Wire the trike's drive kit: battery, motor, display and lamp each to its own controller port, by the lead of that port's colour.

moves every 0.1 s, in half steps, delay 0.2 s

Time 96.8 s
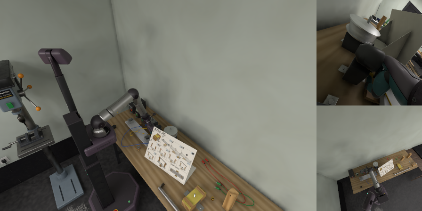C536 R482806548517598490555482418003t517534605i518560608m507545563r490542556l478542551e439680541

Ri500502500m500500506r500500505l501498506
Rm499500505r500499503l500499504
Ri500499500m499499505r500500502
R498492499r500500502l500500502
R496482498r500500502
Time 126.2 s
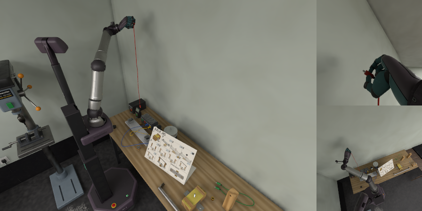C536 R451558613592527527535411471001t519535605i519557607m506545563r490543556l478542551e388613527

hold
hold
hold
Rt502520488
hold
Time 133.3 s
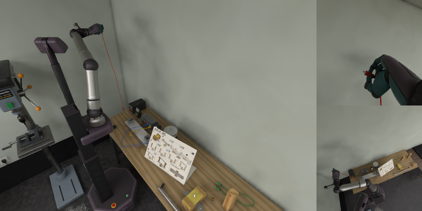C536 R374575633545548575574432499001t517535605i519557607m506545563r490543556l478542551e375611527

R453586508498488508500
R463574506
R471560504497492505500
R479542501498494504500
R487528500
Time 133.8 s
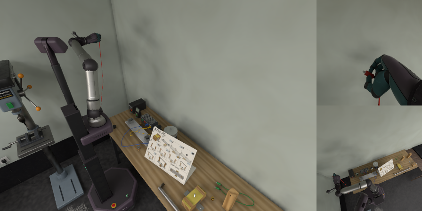C536 R363593636537551578577436505001t517535605i519557607m506545563r490543556l478542551e376610524

hold
R497506496
hold
hold
hold
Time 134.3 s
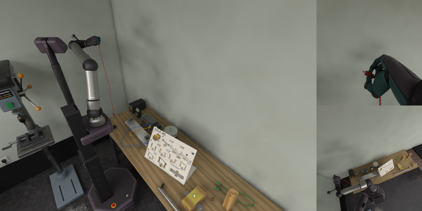C536 R360598637534552578577437507001t517535605i519557607m506545563r490543556l478542551e376610524

hold
hold
hold
R504500497
hold
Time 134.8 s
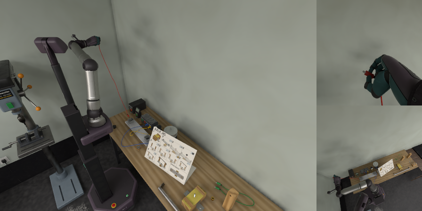C536 R360598636534552578577437508001t517535605i519557607m506545563r490543556l478542551e376610524

hold
hold
hold
hold
hold
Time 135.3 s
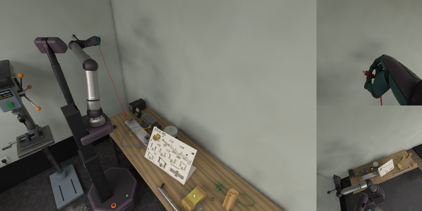C536 R361598637534552578577437508001t517535605i519557607m506545563r490543556l478542551e376610523

hold
hold
hold
hold
hold
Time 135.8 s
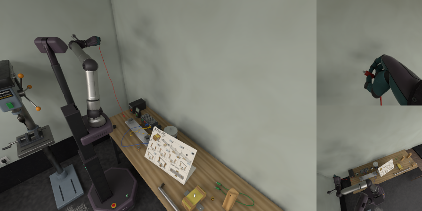C536 R361598637534552578577437508001t517535605i519557607m506545563r490543556l478542551e376610523

hold
hold
hold
hold
hold
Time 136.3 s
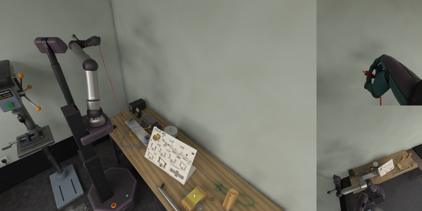C536 R361598637534552578577437508001t517535605i519557607m506545563r490543556l478542551e376610523

hold
hold
hold
hold
hold
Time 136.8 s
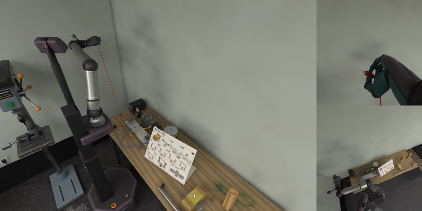C536 R361598637534552578577437508001t517535605i519557607m506545563r490543556l478542551e376610523

hold
hold
hold
hold
hold
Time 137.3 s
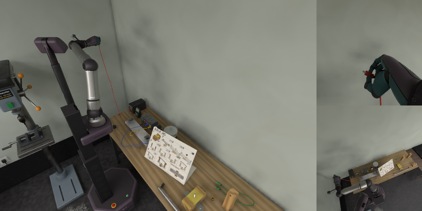C536 R361598637534552578577437508001t517535605i519557607m506545563r490543556l478542551e376610523

hold
hold
hold
hold
hold
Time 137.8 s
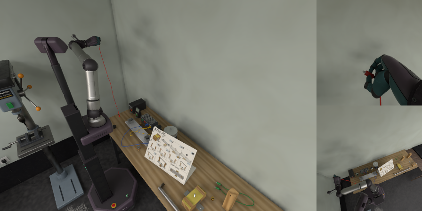C536 R361598637534552578577437508001t517535605i519557607m506545563r490543556l478542551e376610523

hold
hold
hold
hold
hold
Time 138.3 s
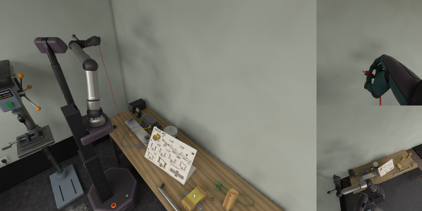C536 R361598637534552578577437508001t517535605i519557607m506545563r490543556l478542551e376610523

hold
hold
hold
hold
hold
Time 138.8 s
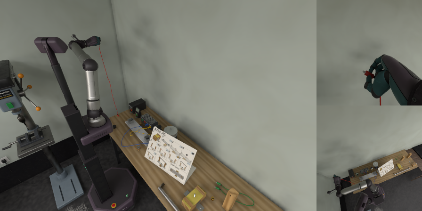C536 R361598637534552578577437508001t517535605i519557607m506545563r490543556l478542551e376610523

hold
hold
hold
hold
hold
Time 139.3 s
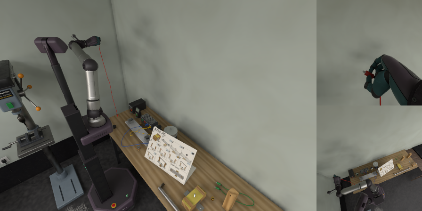C536 R361598637534552578577437508001t517535605i519557607m506545563r490543556l478542551e376610523

hold
hold
hold
hold
hold
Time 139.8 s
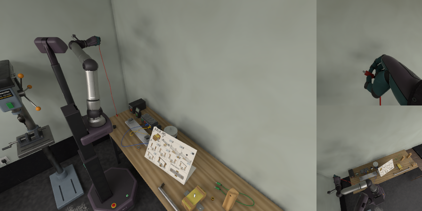C536 R361598637534552578577437508001t517535605i519557607m506545563r490543556l478542551e376610523

hold
hold
hold
hold
hold
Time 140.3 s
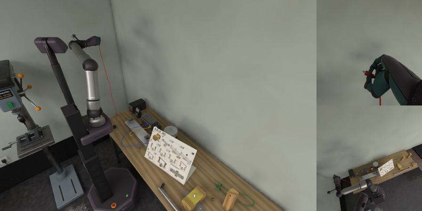C536 R361598637534552578577437508001t517535605i519557607m506545563r490543556l478542551e376610523

hold
hold
hold
hold
hold
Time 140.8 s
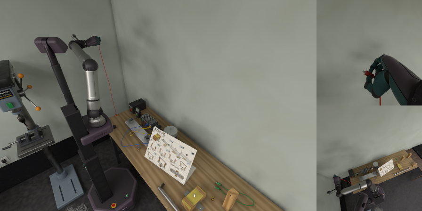C536 R361598637534552578577437508001t517535605i519557607m506545563r490543556l478542551e376610523

hold
hold
hold
hold
hold
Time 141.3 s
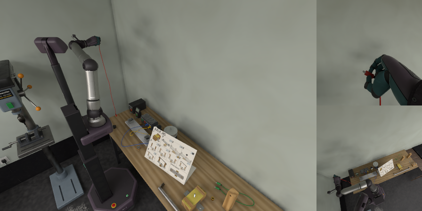C536 R361598637534552578577437508001t517535605i519557607m506545563r490543556l478542551e376610523

hold
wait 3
R503502495
R506506492498502499500
R513516482497506501500
R521526475496510500500
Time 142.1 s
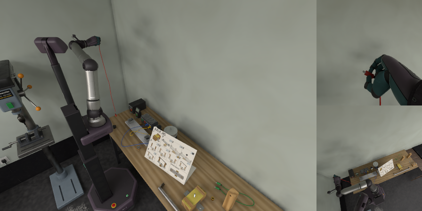C536 R361598637534552578577437508001t517535605i519557607m506545563r490543556l478542551e376610523

R532536462494516499500
R540542451491520500500
R553546439489524499500
R562548430487528500500
R571552421485532499500
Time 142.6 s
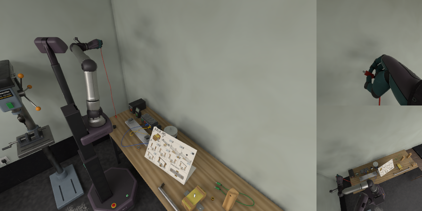C536 R367605630541555573578437503001t517535605i519557607m506545563r490543556l478542551e375609519

R575556417484534501500
R577560413483534503500
R578562411483536503500
R581564411483536503500
R581566411485536504500
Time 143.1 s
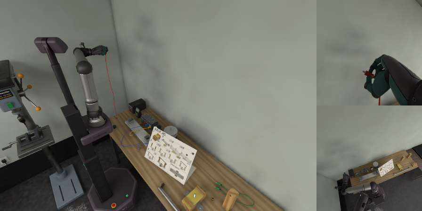C536 R382617614555561556577437492001t517535605i519557607m506545563r490543556l478542551e372607507

R581566411487534503500
R580566408489534504500
R580564408494532504500
R578564407496532503500
R577568409499532502500
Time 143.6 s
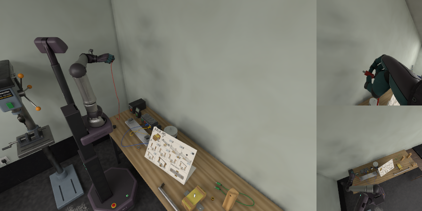C536 R397629598565566538575437481001t517535605i519557607m506545563r490543556l478542551e365607496

R576574411501530503500
R576584415504530502500
R574592419507528499500
R572600422510528498500
R569606425512526499500
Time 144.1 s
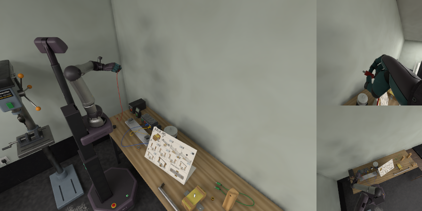C536 R412644580570567523571438466001t517535605i519557607m506545563r490543556l478542551e359608489

R567610428512526499500
R565612432513524500500
R563616437513522500500
R557618444514520503500
R549622455516516504500
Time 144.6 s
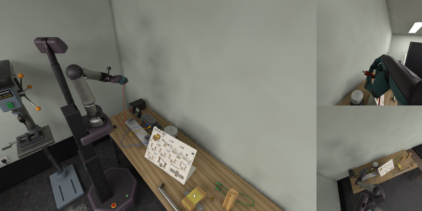C536 R428668564575565515561441447001t517535605i519557607m506545563r490543556l478542551e361608492

R544626466517514506500
R536630478519512507500
R530634488518510509500e614524604
R522634500520508510500e620536609
R514636512521506511500
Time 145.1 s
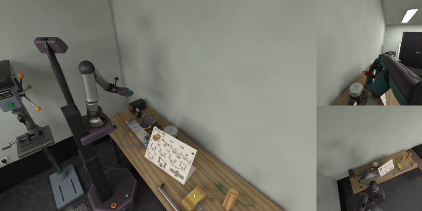C536 R437691557575565514557449435001t517535605i519557607m506545563r490543556l478542551e375607508

R507636521522504513500
R503636530524504514500
R501636534522504513500
R499636538521504511500
R497638537520502510500
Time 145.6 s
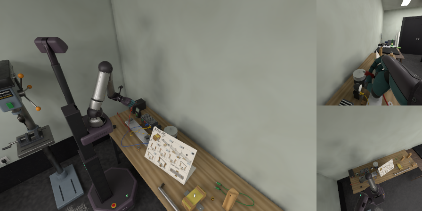C536 R440721561570569521557465425001t517535605i519557607m506545563r490543556l478542551e398617531

R497636537518502509500
R498630530514502507500
R498618526513502506500e545604572
R498592517
R497564510504500504500
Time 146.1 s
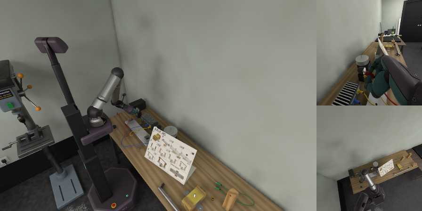C536 R440749569566570528557478421001t517535605i519557607m506545563r490543556l478542551e412638552

R497536505
hold
hold
hold
hold
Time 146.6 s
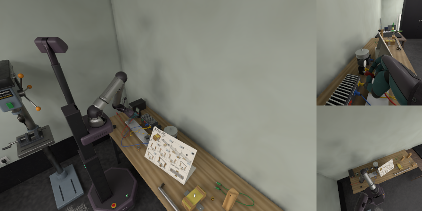C536 R439760571565570530557482420001t517535605i519557607m506545563r490543556l478542551e417650560

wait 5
R499508502499500502500
R501522507496500507500
R503548517490500515500
R505572525485502521500
R507592535481502529500
R509606540477504533500
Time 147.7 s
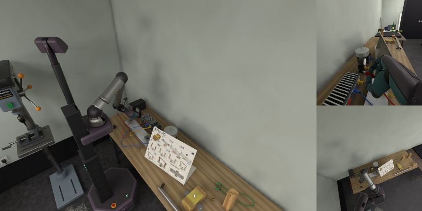C536 R439763573562573528558482420001t517535605i519557607m506545563r490543556l478542551e418652561

R512612544476504535500
R515614546475504537500
R520614546475506537500
R522612545476506535500
R525598539477506533500
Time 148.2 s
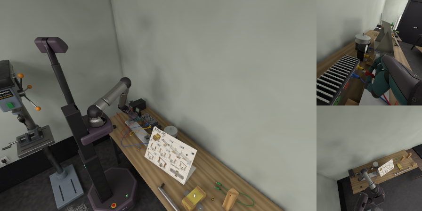C536 R441785581545588514560482422001t517535605i519557607m506545563r490543556l478542551e423667564

R522580531480506530500
R515550519487504521500
R507526508
hold
hold
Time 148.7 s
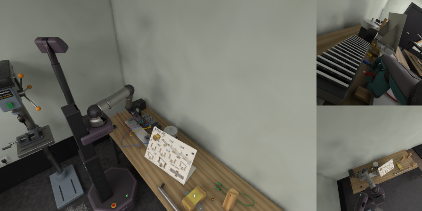C536 R444804588526597498560483422001t517535605i519557607m506545563r490543556l478542551e427685566

R501498498
hold
R504498500500502500500
R509500504500506500500
R513500506499506497500
